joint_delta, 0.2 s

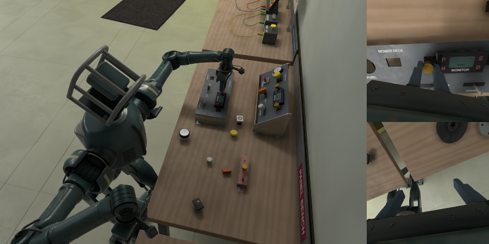R joints 152 70 -116 110 -59 114 -138, 328 -348 244, 1 0 -100, 0 -100 0, 110. L joints 92 96 -76 91 -90 106 -11, 318 589 88, -1 1 -100, -10 -100 -1, 23. Torso joints 297. Base. Camera 595 -599 1107, -27 62 -73, 92 40 0

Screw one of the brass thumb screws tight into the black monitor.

R500501500500499500499500 L484500514504502498232477 B500500500
